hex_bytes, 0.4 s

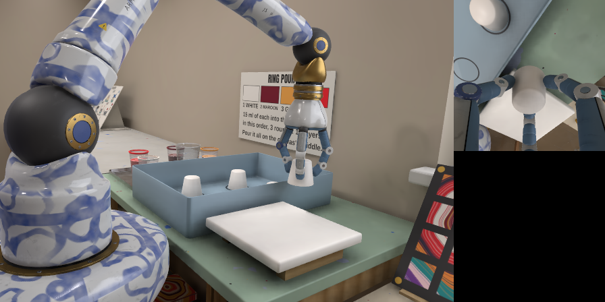R 165 170 725, 0 100 1, 68 1 -74, 42, tips 0 -30 146, 26 15 147, -24 14 146. Base. Camera 290, 1 18 98, 100 -4 0

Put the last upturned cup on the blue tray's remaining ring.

5944E47647FE800B7CCDB800800800800800800800800800800800800
